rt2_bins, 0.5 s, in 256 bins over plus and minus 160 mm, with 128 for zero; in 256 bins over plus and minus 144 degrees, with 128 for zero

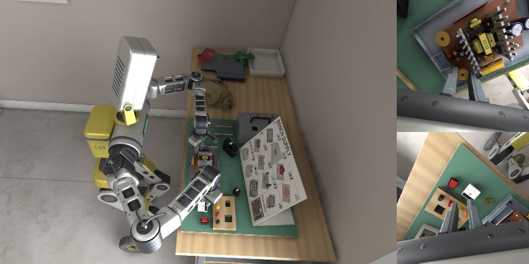R 382 -254 964, 0 0 -100, -76 66 0, 19. L 348 78 876, 0 0 -100, -65 -76 1, 21. Base. Camera 310 -742 1988, 2 64 -76, 100 3 5

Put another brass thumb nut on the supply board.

0 128 128 128 128 128 128 212 128 128 125 128 128 128 255 128 128 128
